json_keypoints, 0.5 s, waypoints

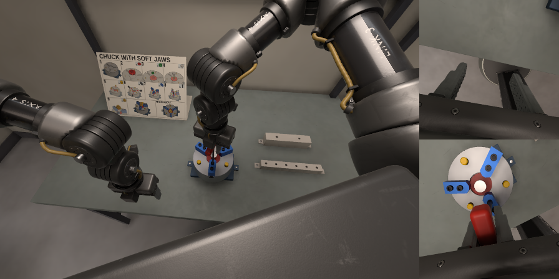R 398 -125 1025, 4 -4 -100, -67 -74 1, 17. L 333 121 973, 0 0 -100, -38 -92 0, 69. Base. Head -17 56. Camera 119 -21 1511, 54 -17 -83, -30 -96 0
{"right": {"points": [393.6, -119.9, 1144.4, 410.4, -111.0, 1024.4, 385.4, -138.7, 1024.7]}, "left": {"points": [332.2, 120.9, 1092.9, 315.4, 79.4, 972.9, 349.7, 162.0, 972.8]}, "base": [0.0, 0.0, 0.000], "head": [-0.301, 0.970]}

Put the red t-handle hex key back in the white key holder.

{"right": {"points": [397.1, -220.1, 1149.4, 406.0, -213.3, 1029.5, 400.5, -232.5, 1029.7]}, "left": {"points": [331.8, 121.0, 1092.9, 315.0, 79.4, 973.0, 349.3, 162.1, 972.9]}, "base": [0.1, 0.0, 0.001]}
